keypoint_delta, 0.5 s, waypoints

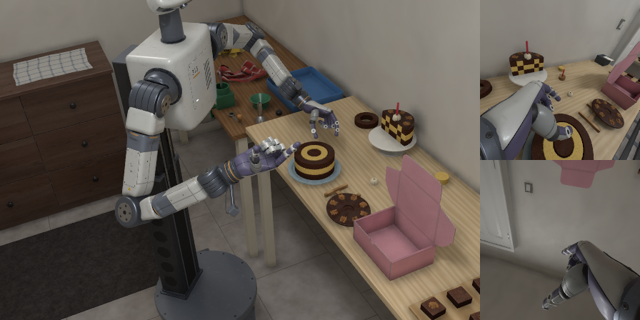R 25 779 1121, 41 -83 -37, 88 25 41, 72, tips 15 -12 123, 15 106 124, 6 44 74, -10 40 66, -22 39 60. L 220 1119 1673, 6 68 -74, -100 0 -8, 40, tips 15 -9 124, 15 -84 125, 7 -43 74, -10 -41 66, -21 -39 59. Base. Camera 1271, -5 59 81, 100 9 0

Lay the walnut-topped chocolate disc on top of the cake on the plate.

R552480567602720401528575442t500500500i500500500m500500501r500500501l501500500 L500500500t500500500i500500500m500500500r500500500l500500500
